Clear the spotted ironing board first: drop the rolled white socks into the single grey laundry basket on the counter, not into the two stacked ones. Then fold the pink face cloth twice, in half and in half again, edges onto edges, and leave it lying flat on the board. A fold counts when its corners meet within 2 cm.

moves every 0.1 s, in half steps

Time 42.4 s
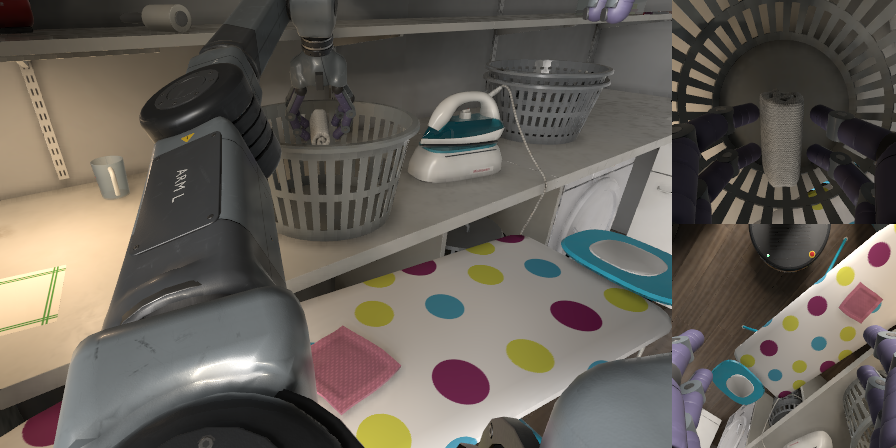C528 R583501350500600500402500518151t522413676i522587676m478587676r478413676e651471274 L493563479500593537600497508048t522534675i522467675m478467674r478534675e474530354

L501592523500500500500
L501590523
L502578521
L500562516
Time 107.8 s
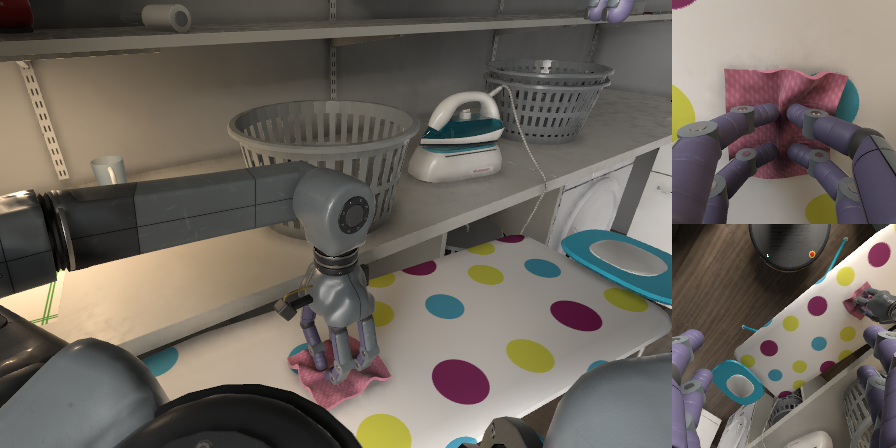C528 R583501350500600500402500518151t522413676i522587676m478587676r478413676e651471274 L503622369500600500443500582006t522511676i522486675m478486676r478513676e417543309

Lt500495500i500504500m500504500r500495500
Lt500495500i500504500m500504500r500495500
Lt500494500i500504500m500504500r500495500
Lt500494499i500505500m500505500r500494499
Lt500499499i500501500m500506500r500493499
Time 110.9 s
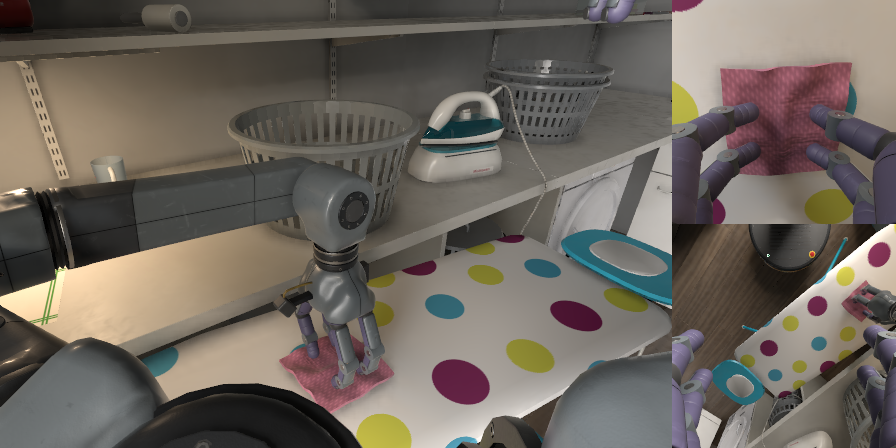C528 R583501350500600500402500518151t522413676i522587676m478587676r478413676e651471274 L503620369500600500443500582048t522533676i522466676m478466676r478534676e417543309

L500508500
L500508500
hold
hold
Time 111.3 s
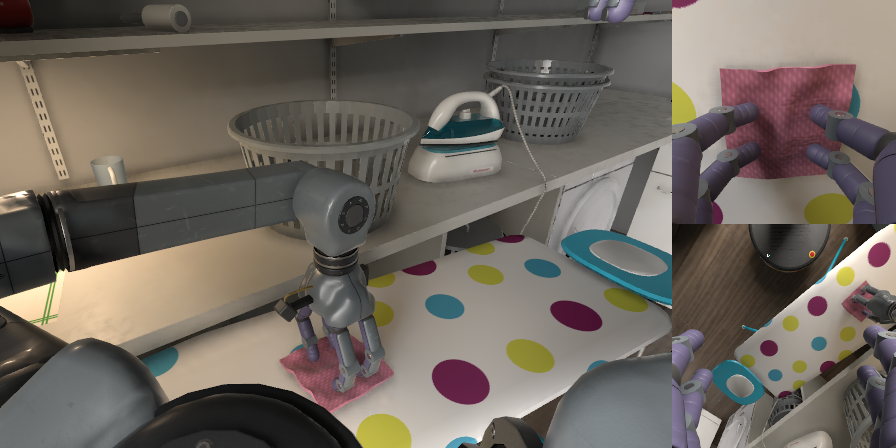C528 R583501350500600500402500518151t522413676i522587676m478587676r478413676e651471274 L503622369500600500442500581048t522534676i522466676m478467676r478534676e417543309

hold
Lt500497500i500504500m500504500r500496500
Lt500496500i500505500m500505500r500495500
Lt500496500
Lt500496500i500505500m500505500r500495500
Lt500496500i500505500m500505500r500495500
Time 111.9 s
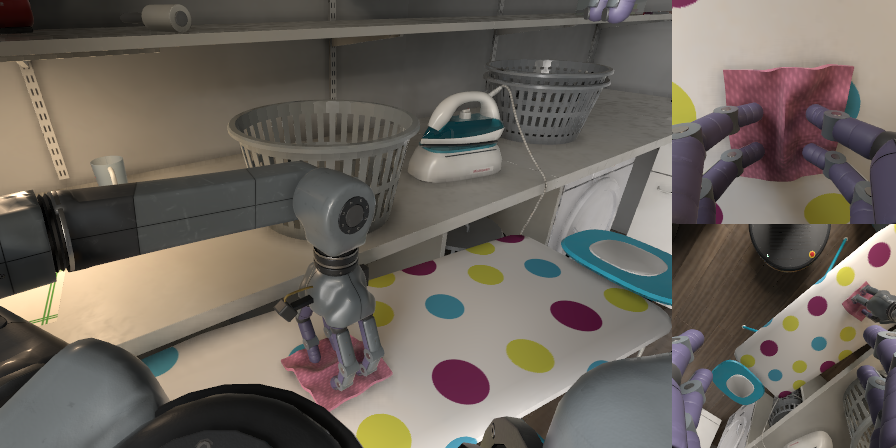C528 R584501350500600500402500518151t522413676i522587676m478587676r478413676e651471274 L503622369500600500442500581040t522530676i522470676m478471676r478530676e417543309

Lt500496500i500505500
Lt500496500i500505500m500505500r500495500
Lt500496500i500505500m500505500r500496500
Lt500496500i500505500r500496500
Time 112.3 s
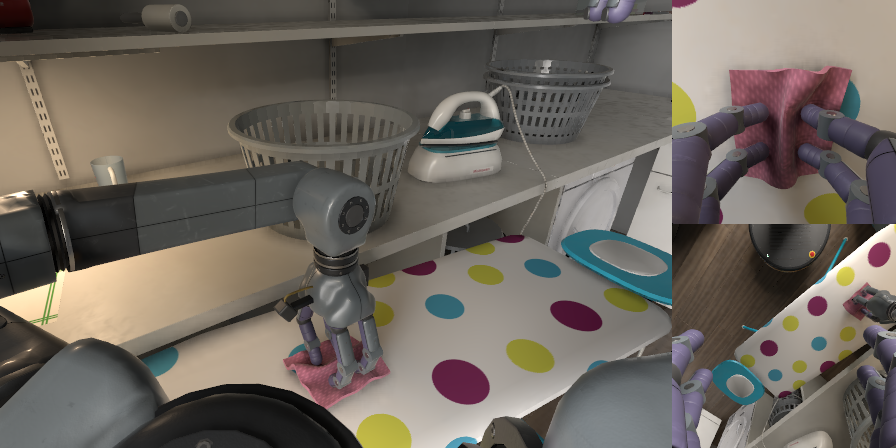C528 R583501350500600500402500518151t522413676i522587676m478587676r478413676e651471274 L503622369500600500442500581029t522525676i522476676m478476676r478524676e417543309

Lt500496500i500505500m500505500r500496500
Lt500496500i500505500m500504500r500496500
Lt500496500i500505500m500504500r500496500
Lt500496500i500505500m500504500r500496500
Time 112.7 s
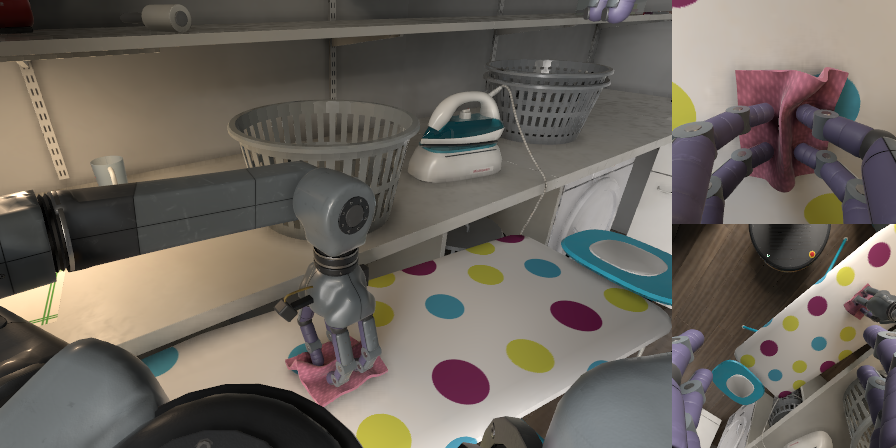C528 R583501350500600500402500518151t522413676i522587676m478587676r478413676e651471274 L503622369500600500442500581019t522520676i522481676m478481676r478520676e417543309

Lt500496500i500504500m500504500r500496500
Lt500496500i500504500m500504500r500496500
Lt500496500i500504500m500504500r500496500
Lt500496500i500504500m500504500r500496500
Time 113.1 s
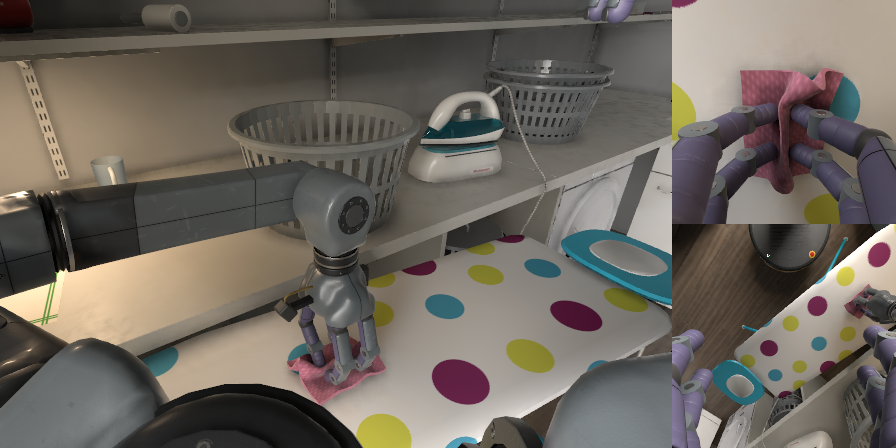C528 R583501350500600500402500518151t522413676i522587676m478587676r478413676e651471274 L503622369500600500442500581010t522515676i522486676m478485676r478516676e417543309

Lt500496500i500504500m500504500r500496500
Lt500496500i500505500m500504500r500496500
Lt500495500i500505500m500505500r500496500
Lt500495500i500505500m500505500r500495500
Lt500499500i500501500m500506500r500495500
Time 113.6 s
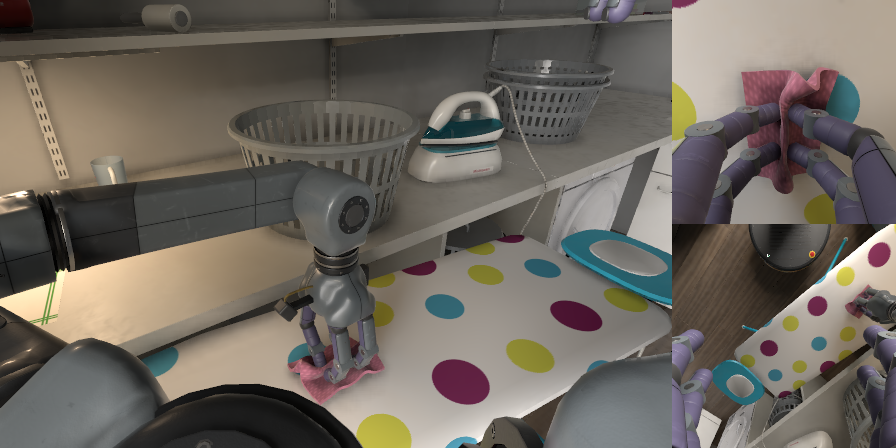C528 R583501350500600500402500518151t522413676i522587676m478587676r478413676e651471274 L503622369500600500442500581005t522512677i522488677m478489677r478512677e417543309

Lt500499499m500507499r500494499
Lm500503499r500496499
Lt500493498i500508497m500507497r500493497
hold
Lm500508497
Lr500493497
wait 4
L500480500493500496500t500492496i500511495m500511495r500489495
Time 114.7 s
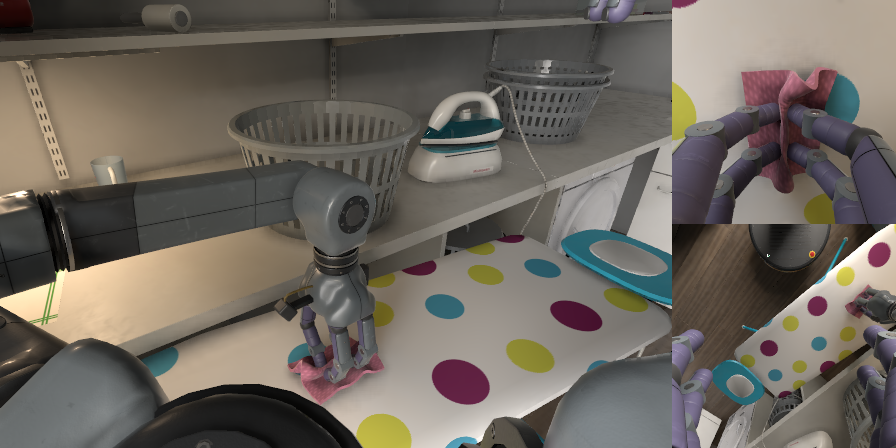C528 R583501350500600500402500518151t522413676i522587676m478587676r478413676e651471274 L503621369500600500442501581004t522512677i522488677m478489677r478512677e417543309

L498454502488500491500t500491496i500512495m500512495r500488495
L500440502484500488500
L503440497480500487500e500488500
L509460488477500485500e502488502
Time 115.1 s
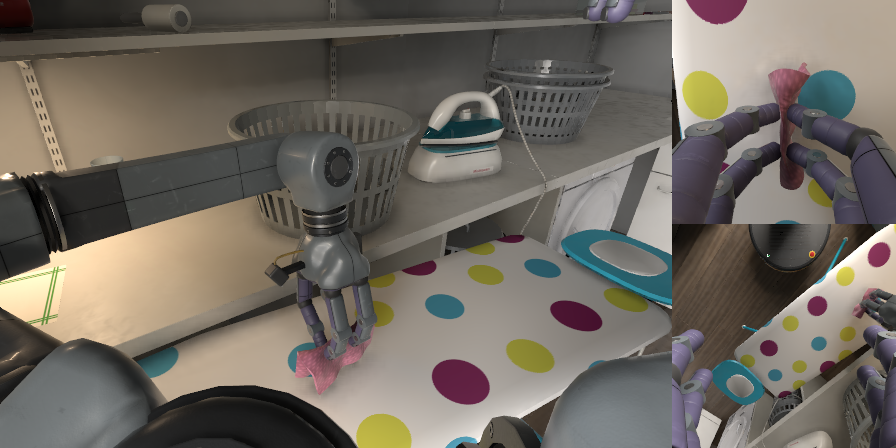C528 R583501350500600500402500518151t522413676i522587676m478587676r478413676e651471274 L504609368510599487443517580003t522511676i522488677m478490677r478512676e417542308

L514480483473500482500e501498504
L515492479470500479500
L515498481470500479500i500513495
L503510495474500480500
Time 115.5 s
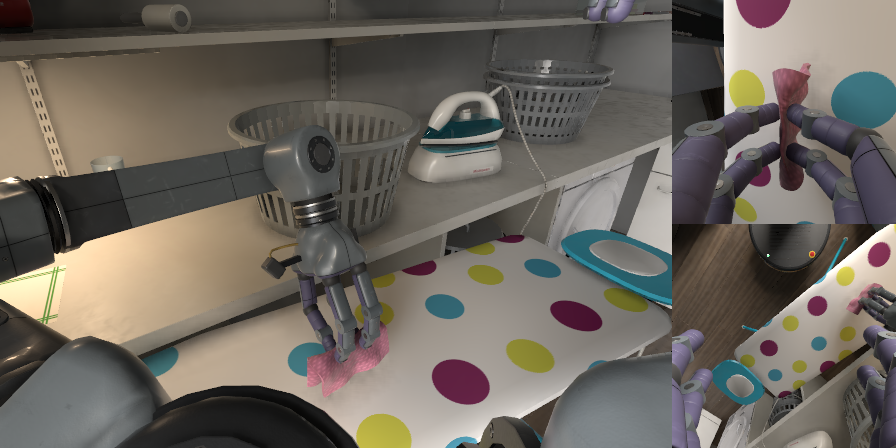C528 R583501350500600500402500518151t522413676i522587676m478587676r478413676e651471274 L507607363524591466447542574003t522511676i522488677m478489677r478511676e417542310

L491520512479500483500
L477526530484500488500
L468530544491500494500
L464526553
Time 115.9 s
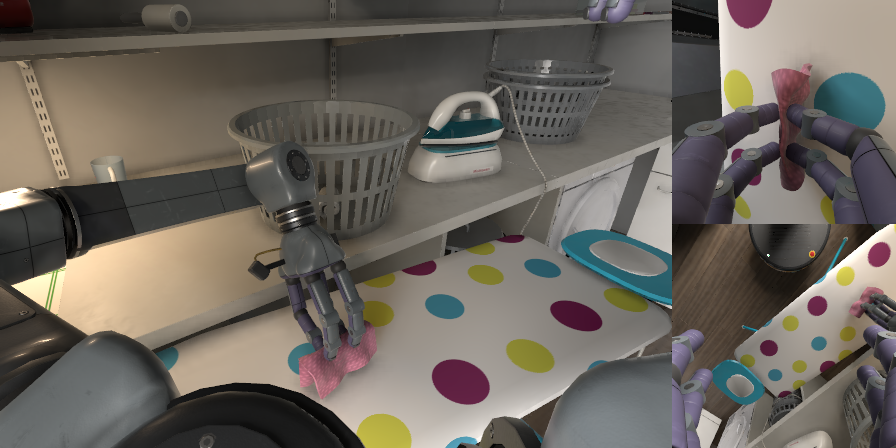C528 R583501350500600500402500518151t522413676i522587676m478587676r478413676e651471274 L502613371531585457451553569003t522511676i522488677m478489677r478511676e419543313

L461520555
L464518549
L467516546
L470516542
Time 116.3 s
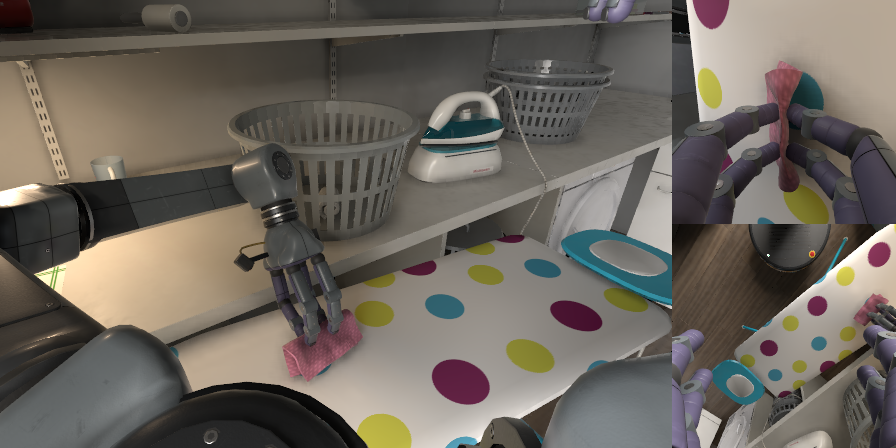C528 R583501350500600500402500518151t522413676i522587676m478587676r478413676e651471274 L495616380531585457451553569003t522511676i522488677m478489677r478511676e422544318

L471518539
L477518532
L483516523
L491510512
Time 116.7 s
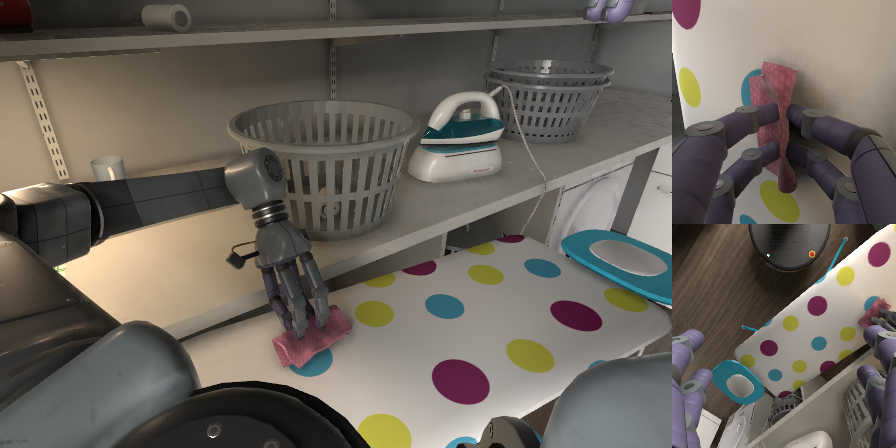C528 R583501350500600500402500518151t522413676i522587676m478587676r478413676e651471274 L490620388531585457451553569003t522511676i522488677m478489677r478511676e424545322

hold
hold
L500498498500500500500
Li500513495
Lt500499498i500506496m500505496r500496497
